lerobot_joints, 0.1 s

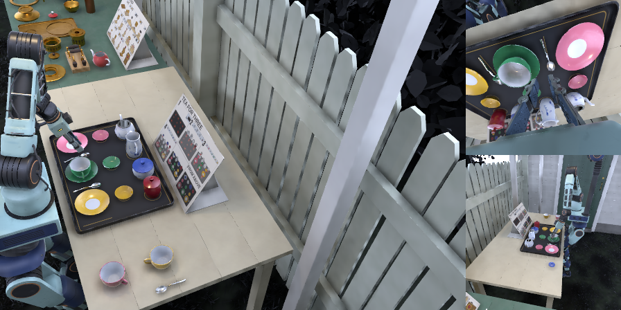R joints -61 37 15 124 112 -32 -45, 237 381 108, 36 1 -93, -1 100 1, 26. Torso joints 401. Base. Camera 133 -1064 1443, 36 61 -70, 90 -43 9
{"j1.pos": -60.7, "j2.pos": 37.4, "j3.pos": 15.5, "j4.pos": 123.5, "j5.pos": 111.6, "j6.pos": -31.6, "j7.pos": -44.8, "grip.pos": 19, "t1.pos": 400.9, "forward.pos": 0.0, "left.pos": 0.0, "turn_left.pos": 0.0}

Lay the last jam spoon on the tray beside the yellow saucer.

{"j1.pos": -52.7, "j2.pos": 31.1, "j3.pos": 14.9, "j4.pos": 128.8, "j5.pos": 111.1, "j6.pos": -27.7, "j7.pos": -51.4, "grip.pos": 19, "t1.pos": 400.8, "forward.pos": 0.0, "left.pos": 0.1, "turn_left.pos": 0.0}
